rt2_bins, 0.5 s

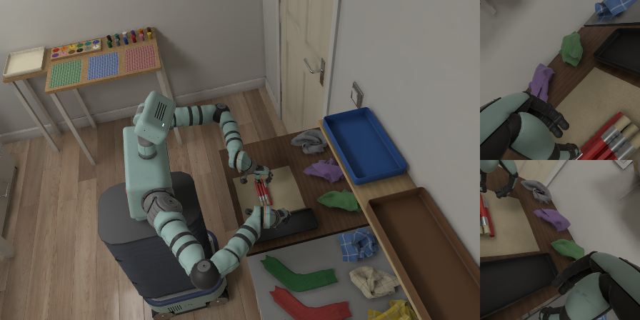R 499 -288 914, 1 0 -100, 88 47 1, 28, tips 12 19 105, 18 60 106, 4 60 105. L 501 -26 849, 1 0 -100, -100 0 -1, 19, tips 12 -24 105, 18 -56 105, 3 -55 105. Base. Camera 284 -1055 2262, 8 64 -76, 97 -22 -9

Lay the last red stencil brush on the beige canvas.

0 129 128 131 129 130 128 166 128 128 128 128 128 128 128 128 128 129 128 131 127 130 128 195 128 128 128 128 128 128 128 128 128 128 128 128
